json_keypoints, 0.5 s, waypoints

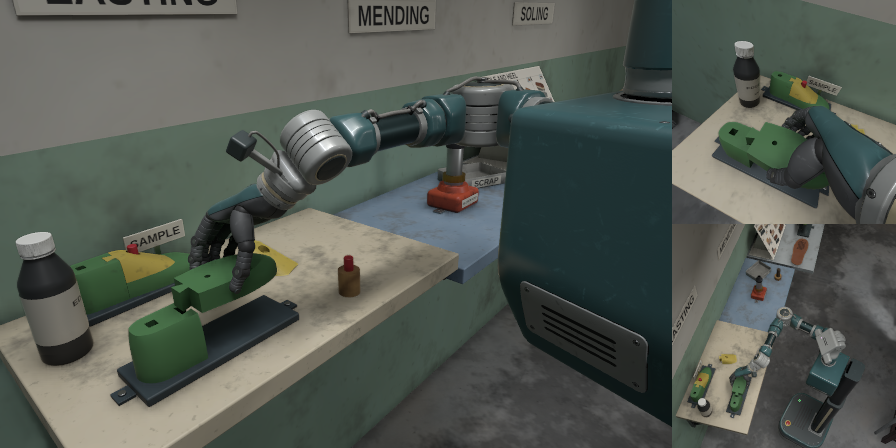R 445 273 110, -14 42 -90, 95 32 0, 67, tips 15 8 124, 21 89 126, 4 90 125, -13 90 122, -28 87 109. Base. Camera -136 427 413, 80 -47 -38, -53 -85 -4
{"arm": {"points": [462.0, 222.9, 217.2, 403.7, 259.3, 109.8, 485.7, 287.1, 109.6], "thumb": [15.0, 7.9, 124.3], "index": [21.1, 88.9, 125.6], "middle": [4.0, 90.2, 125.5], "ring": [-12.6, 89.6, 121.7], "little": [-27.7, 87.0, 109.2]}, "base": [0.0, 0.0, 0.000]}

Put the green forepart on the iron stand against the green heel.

{"arm": {"points": [462.6, 223.3, 193.6, 411.3, 261.9, 86.0, 479.4, 285.0, 85.9], "thumb": [15.7, 41.9, 117.7], "index": [20.8, 71.3, 124.5], "middle": [4.6, 79.6, 124.4], "ring": [-12.8, 84.4, 121.8], "little": [-27.7, 86.5, 109.4]}, "base": [0.0, -0.2, 0.000]}
